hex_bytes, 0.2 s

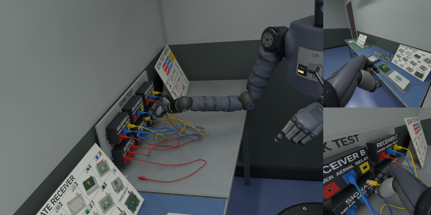R -185 839 1664, -78 62 -5, -17 -14 98, 5, tips 15 32 124, 15 61 126, 7 44 74, -10 40 66, -22 39 60. L 251 569 902, -61 75 27, 59 21 78, 11, tips 15 -28 124, 15 -65 126, 6 -43 74, -10 -40 66, -22 -39 59. Base. Camera 953, -6 43 90, 99 15 0

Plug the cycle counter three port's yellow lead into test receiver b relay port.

800800800800800800F548017E78017FF815802800800800800800800800800800800800800800800800E30800800800800800800800800800800800800800800800800800800
